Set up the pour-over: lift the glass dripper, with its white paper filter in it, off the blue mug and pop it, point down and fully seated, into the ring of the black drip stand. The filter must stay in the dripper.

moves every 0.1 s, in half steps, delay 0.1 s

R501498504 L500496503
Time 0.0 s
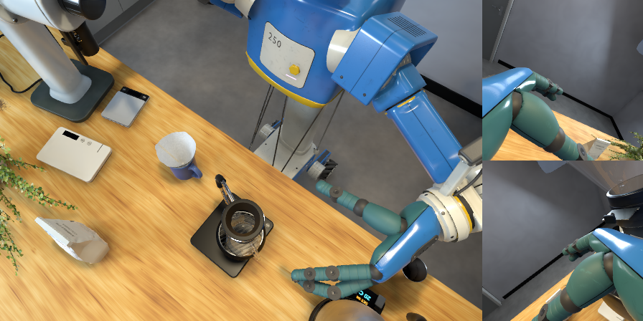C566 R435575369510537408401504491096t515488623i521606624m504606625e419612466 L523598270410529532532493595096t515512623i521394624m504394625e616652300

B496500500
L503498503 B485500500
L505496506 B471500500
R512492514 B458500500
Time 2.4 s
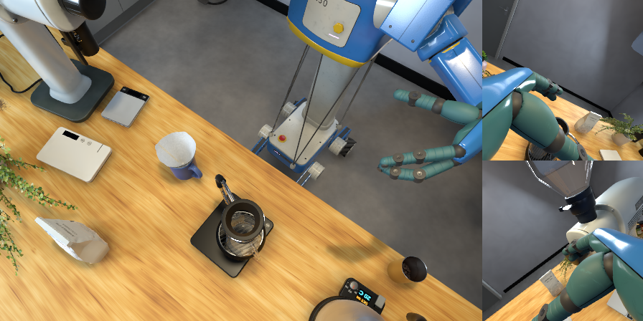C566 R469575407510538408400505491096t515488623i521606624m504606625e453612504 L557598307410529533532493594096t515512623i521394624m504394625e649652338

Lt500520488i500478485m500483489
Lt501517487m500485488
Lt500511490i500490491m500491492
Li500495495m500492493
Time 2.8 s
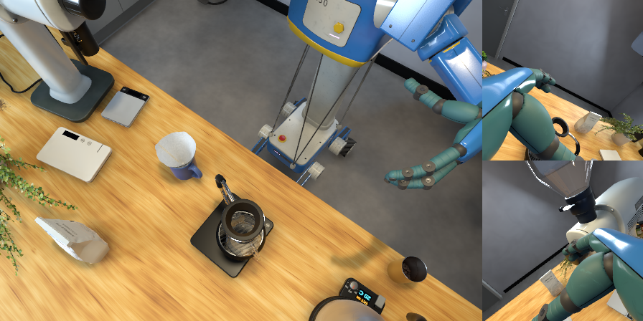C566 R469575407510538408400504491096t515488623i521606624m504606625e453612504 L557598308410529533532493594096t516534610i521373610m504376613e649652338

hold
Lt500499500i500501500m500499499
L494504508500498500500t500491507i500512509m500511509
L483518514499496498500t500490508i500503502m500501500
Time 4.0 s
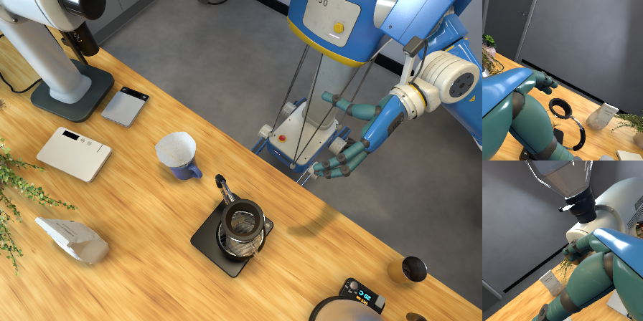C566 R469575407510538408400504491096t515488623i521606624m504606625e453612504 L534623320410539517516493598096t515526615i521381617m504381618e648655338

L424580547498484491500t500499501i500501500m500501500
L424578547498486491500
L424578547495486491500i500495498
L424578547495486491500
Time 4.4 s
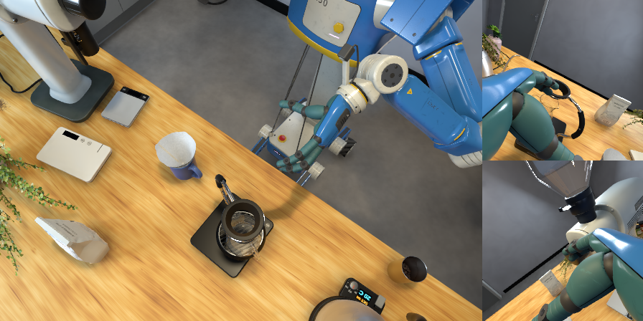C566 R469575407510538408400504491096t515488623i521606624m504606625e453612504 L518639329411544507505494600096t515523617i521384617m504383618e635658333

L425578548497486490500i500499500m500499500
L425580548498484491500
L425580548498484491500
L424580547498484491500e395540525
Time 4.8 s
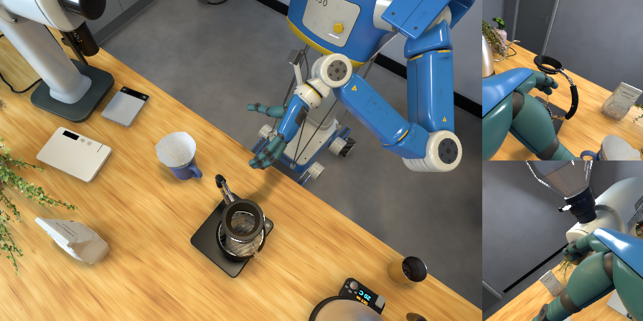C566 R469575407510538408400505491096t515488623i521606624m504606625e453612504 L503656337413550497494497600096t515524616i521382617m504382618e614667332

L427576544496486493500e406532528
L433572542496486493500e412528533
L445560534496490493500
L461542525498492494500
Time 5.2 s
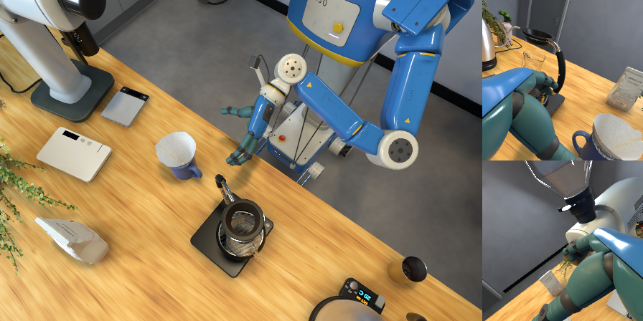C566 R469575407510538408400505491096t515488623i521606624m504606625e453612504 L488672345417554487484499599096t515524616i521382617m504382618e594675338

L479524515
hold
L503500500
hold
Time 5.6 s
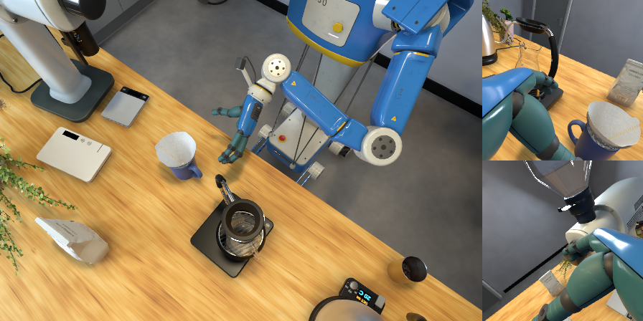C566 R469575407510537408400505491096t515488623i521606624m504606625e453612504 L484676348418556485482501598096t515524616i521382617m504382618e587677342

hold
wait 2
L503496500
L506494500
hold
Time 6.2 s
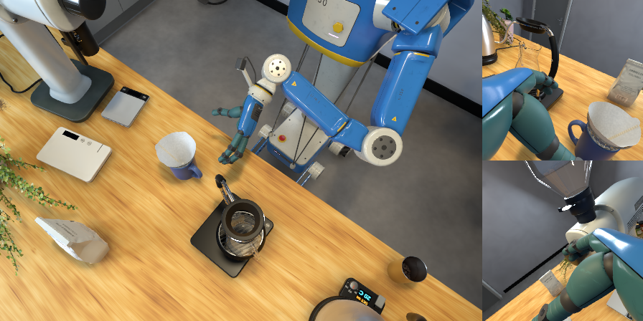C566 R469575407510537408400505491096t515488623i521606624m504606625e453612504 L484676348418556485482500598096t515524616i521382617m504382618e587677342

L504496499
hold
hold
L487508498500498503500
L471518494499498508500
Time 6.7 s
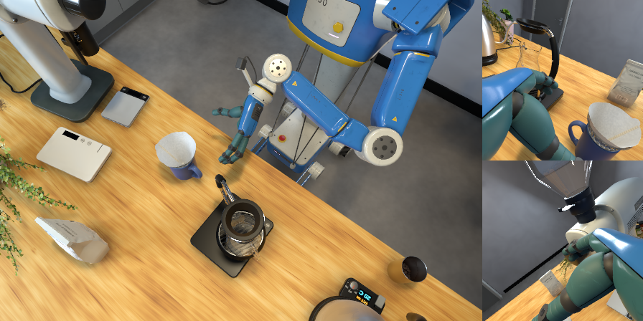C566 R469575407510537408400505491096t515488623i521606624m504606625e453612504 L484676348418556485482500598096t515524616i521382617m504382618e587677342

L452528491498500513500e482510513
L441534487497500515500e479512515
L436538487497500518500e474512519
L436538487499500517500
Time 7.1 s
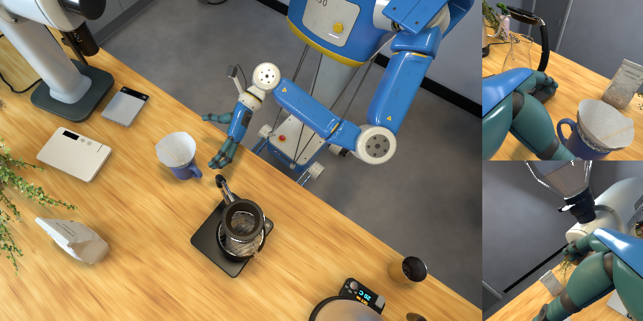C566 R469575407510537408400505491096t515488623i521606624m504606625e453612504 L475681346415550484481500598096t515524616i521382617m504382618e584679344

L446530489499500514500
L452522491t500498501i500507504m500507504
L464514494t500490506i500510506m500509505
L473508497500500503500t500496502i500503501m500502500
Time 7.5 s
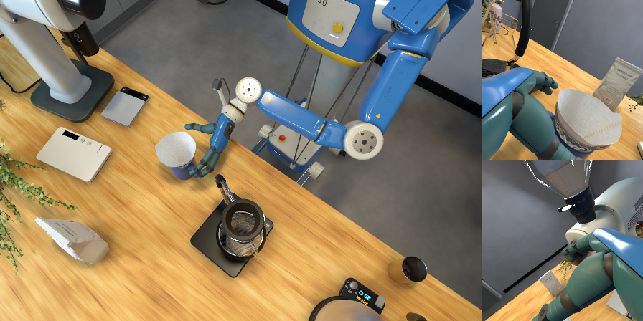C566 R469575407510537408400505491096t515488623i521606624m504606625e453612504 L463688343411542483481499598096t515524616i521383618m504383619e578681349

L487502498t500499500i500504502m500504502
Lt500495503i500504503m500504503
Li500503502m500504503
Lt500492504i500508504m500509503
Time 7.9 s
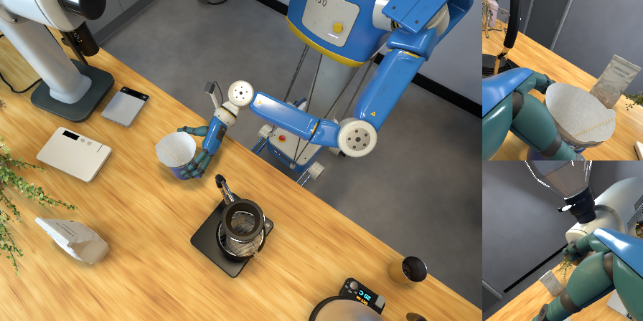C566 R469575407510537408400505491096t515488623i521606624m504606625e453612504 L459689343410541483481499598096t515519620i521390622m504389623e575681350

Lt500487503i500512502m500512501
Lt500488502m500512501
Li500503501m500512500
Lt500493500i500497500m500512500
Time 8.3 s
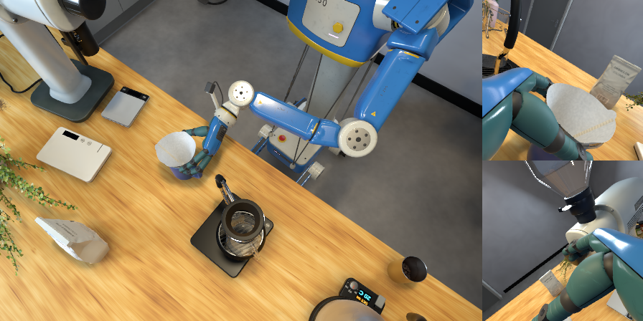C566 R469575407510537408400505491096t515488623i521606624m504606625e453612504 L459689342410541483481499598088t515505624i521402625m504402625e575681350

Lt500499500i500500501m500507500
Lt500497501i500508501m500497500
Lt500493501i500512501m500497500
Lt501489501i500511501m500499500
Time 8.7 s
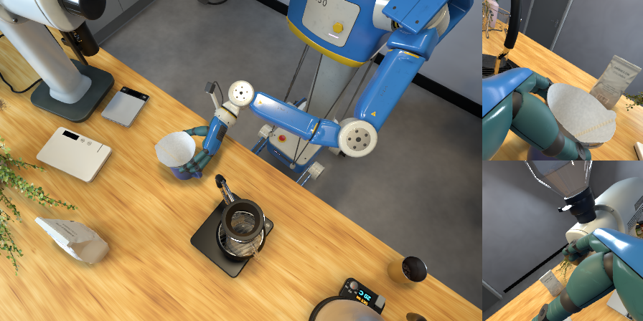C566 R469575407510537408400505491096t515488623i521606624m504606625e453612504 L459689342410541483481499598083t515502624i521400625m504410625e575681350

Lt501489501i500507501
Lt501489501i500507501m500502500
Lm500502500
Li499508501
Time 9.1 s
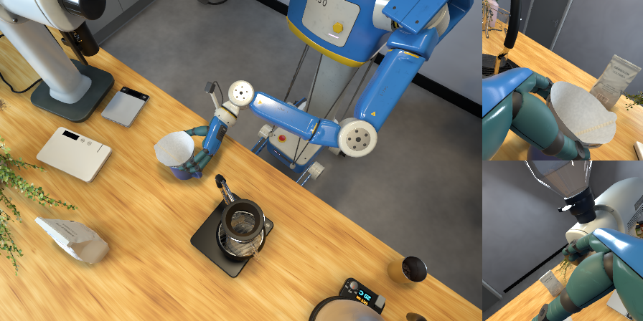C566 R469575407510537408400505491096t515488623i521606624m504606625e453612504 L459689343410541483481499598078t514500625i521404626m504408625e575681350

Lt502490501i499509501
L502488499
L502472499e493484492
L503446500e491476487
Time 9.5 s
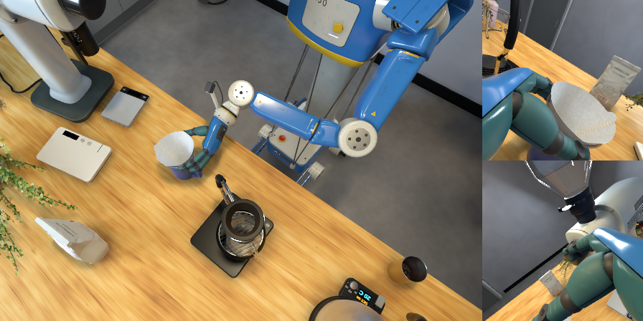C566 R469575407510537408400505491096t515488623i521606624m504606625e453612504 L459688342410541483481499598078t515500625i520404626m504409625e575681350

L503422500e487470485
L507406496e487466482
L514398485e490460477
L526400472e502460472
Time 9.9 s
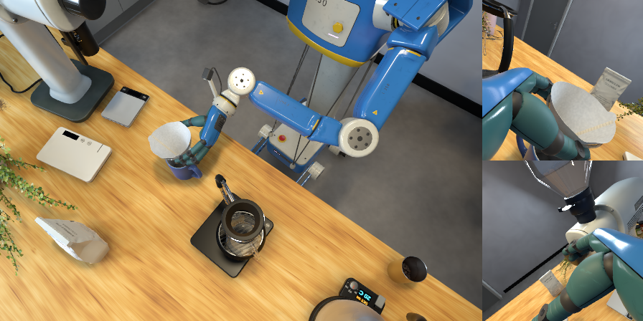C566 R469575407510537408400505491096t515488623i521606624m504606625e453612504 L460673342410541483481499598078t515500625i520404626m504410625e573676347

L537404457500498500500e515460466
L548408446500496500500e525462465
L551410440498496501500e530460464
L553412439498496501500e534460466
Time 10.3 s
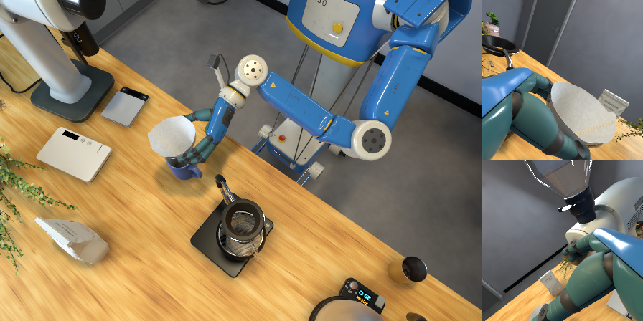C566 R469575407510537408401505491096t515488623i521606624m504606625e453612504 L467655333411541482480499598078t515500625i520404626m504410625e576668341

L554412437500496500500e535462467
L557418435500496500500e535460470
L559430431500496500500e542468472
L564446427498496501500e556474473
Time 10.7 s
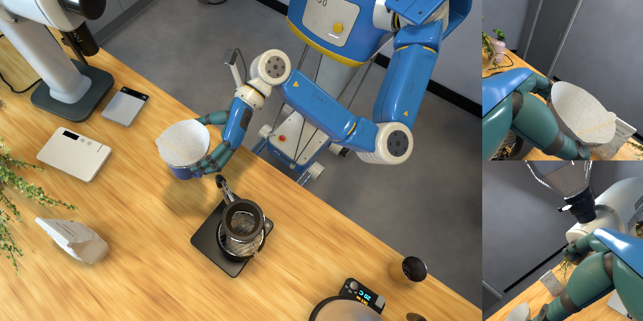C566 R469575407510537408401505491096t515488623i521606624m504606625e453612504 L477639320411541479477500597078t515500625i520404626m504410625e583660334

L567464421498496501500
L570480419500494500500
L570492419500494500500
L569498420500494500500e567498490
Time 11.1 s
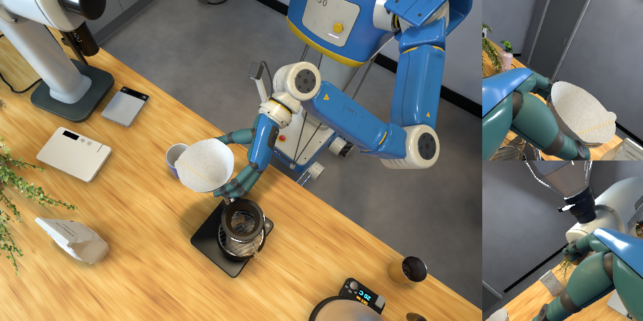C566 R469575407510537408401505491096t515488623i521606624m504606625e453612504 L490633305412541476474500597078t515500625i520404626m504410625e595657330

L565500423e569494491
L557498435498496501500
L543498452t500490501i501508501
L526498472
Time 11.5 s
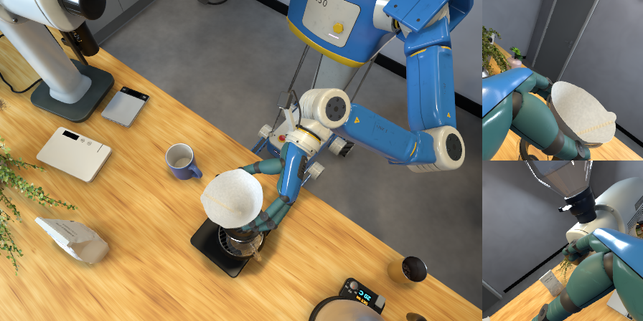C566 R469575407510538408400505491096t515488623i521606624m504606625e453612504 L501634290412540474471500596078t515500625i520404626m504410625e608656328

L512496490499498498500
hold
L500496503
hold
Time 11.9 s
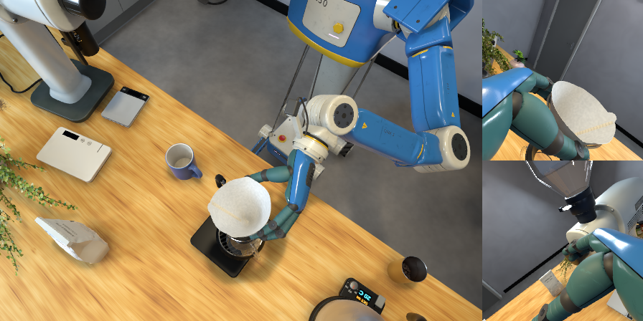C566 R469575407510538408400505491096t515488623i521606624m504606625e453612504 L504634288413541473471501596078t514499625i522404626m504410625e610656328

hold
Lt502490501i499508501
L504500502501500502500
L504512505501500504500
L502528506504500507500
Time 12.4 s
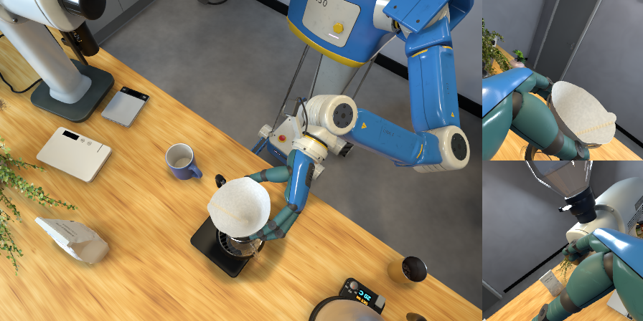C566 R469575407510538408400505491096t515488623i521606624m504606625e453612504 L504634288413541473470500596078t514499625i521404626m504410625e610656328

L504546507503500510500
L504554507503500513500e521542516
L505556506503500513500
L505548506505500512500
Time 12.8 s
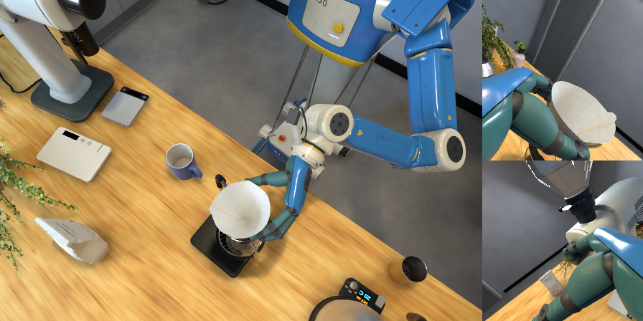C566 R469575407510538408400505491096t515488623i521606624m504606625e453612504 L504642289410536474471496595078t514499625i521404626m504410625e613663330

L502536506
L501522504
L501514502
L503510500
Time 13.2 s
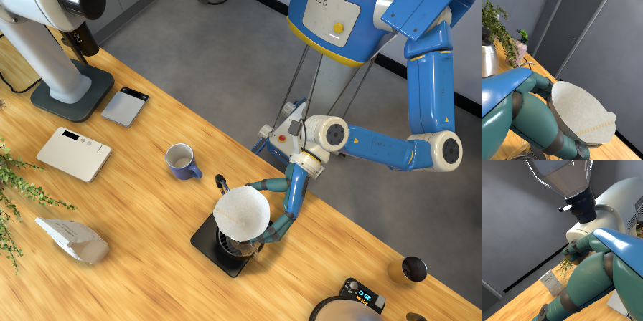C566 R469575407510538408400505491096t515488623i521606624m504606625e453612504 L504650289409532475471493595078t514499625i521404626m504410625e615669333

L503510500t503490501
hold
hold
hold
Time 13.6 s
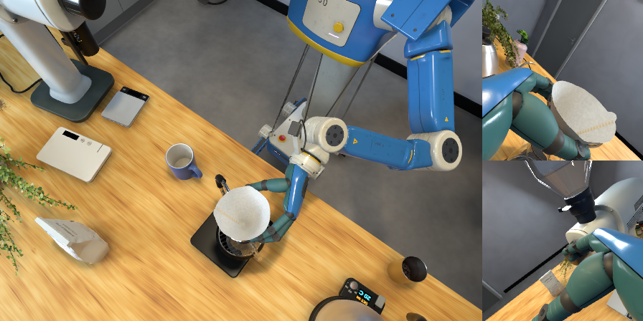C566 R469575407510537408400504491096t515488623i521606624m504606625e453612504 L504651290408531474471494596078t516499625i521404626m506409625e616670334

L502506499503500500500t500495500i500504500m499500500
Lt499500500i500500501m500499500
Lt500502500i500498500m500498500
Lt500504500i500496500m499495500
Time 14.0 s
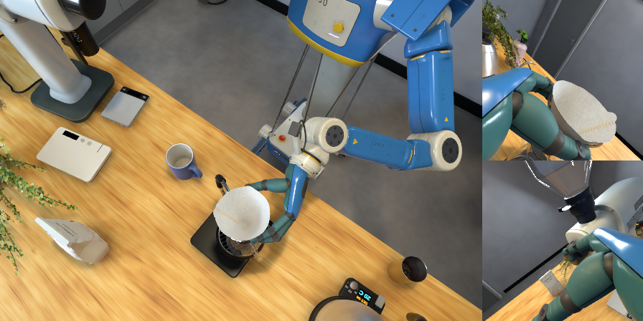C566 R469575407510537408400505491096t515488623i521606624m504606625e453612504 L504651290408531474471494596079t515500625i521403626m507409625e616670334

Lt500510498i500491498m499483500
Lt500514496i500490497m498478498
Lt500510498i500493498m497481498
Lm498495499
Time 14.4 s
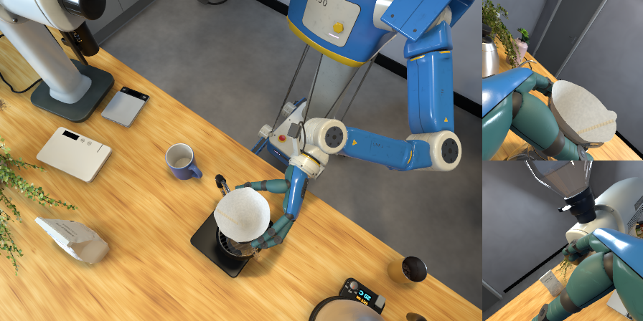C566 R469575407510537408400505491096t515488623i521606624m504606625e453612504 L504652289409531474471493595096t515512623i521394624m506391625e616670334

L503496503m499502500
hold
L510496505t500508495i500490493m500493494
L522494507t499510494i500490494
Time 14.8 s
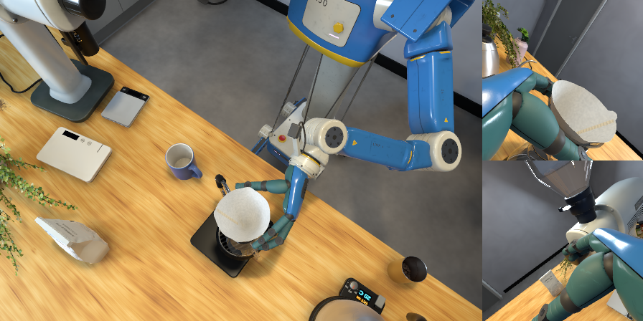C566 R469575407510537408400505491096t515488623i521606624m504606625e453612504 L504652289408531475471493595096t515515622i521392623m504390624e616670334

L539490511499500498500t498508494e536490498
L550484515499500496500t498504497
L561474519501500489500t501501499i500499499
L569462522503502479500
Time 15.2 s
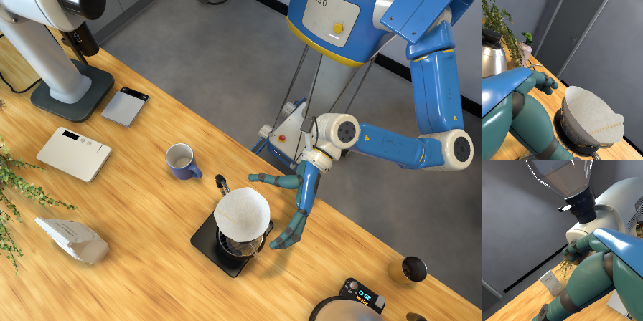C566 R469575407510537408400505491096t515488623i521606624m504606625e453612504 L511650292409533474471494595096t514524616i521382617m504382618e622669334

L573452524502502472500
L571450524502500469500e544428486
L559454520502500472500
L544466515502500477500
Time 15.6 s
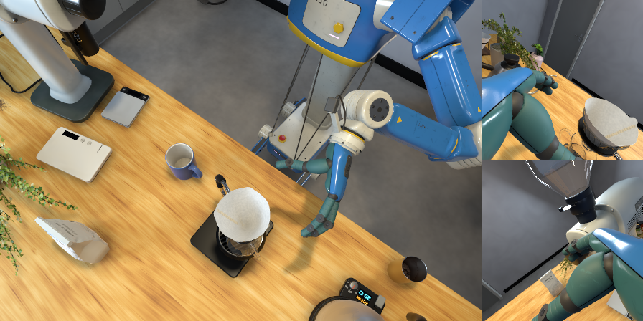C566 R469575407510538408400505491096t515488623i521606624m504606625e453612504 L525642296417549475470498595096t515524616i521382617m504382618e631658332

L526480509
L512490505500500494500
hold
hold
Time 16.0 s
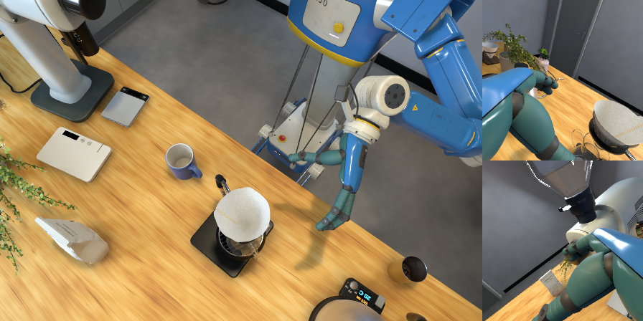C566 R469575407510537408400504491096t515488623i521606624m504606625e453612504 L530639298421556476470499595096t515524616i521382617m504382618e635651331

hold
L501496502
hold
hold
L500496503
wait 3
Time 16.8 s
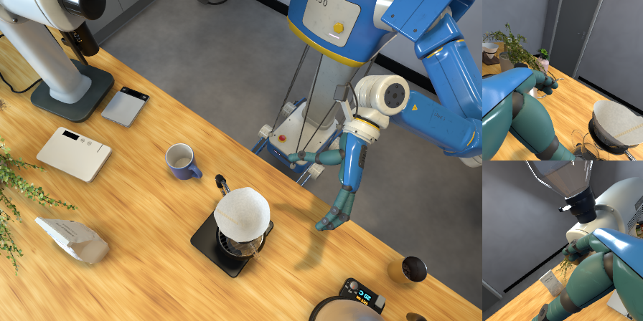C566 R469575407510538408400505491096t515488623i521606624m504606625e453612504 L530639297421556476470499595096t515524616i521382617m504382618e634651331

hold
hold
hold
hold
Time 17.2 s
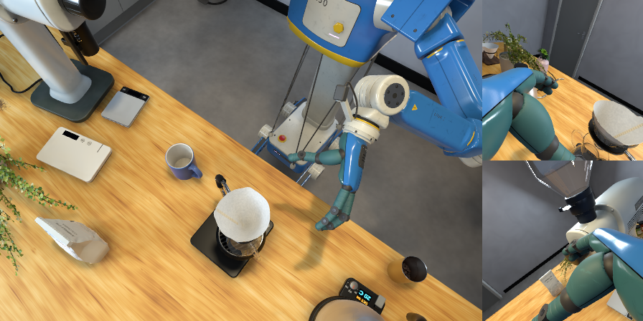C566 R469575407510538408400505491096t515488623i521606624m504606625e453612504 L530639297421556476470499595096t515524616i521382617m504382618e634651331

hold
hold
hold
hold
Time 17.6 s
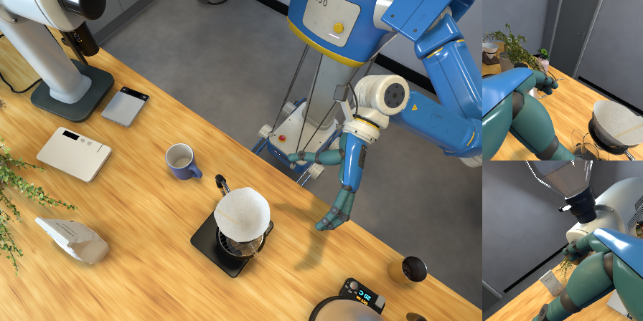C566 R469575407510538408400505491096t515488623i521606624m504606625e453612504 L530639297421556476470499595096t515524616i521382617m504382618e634651331

done
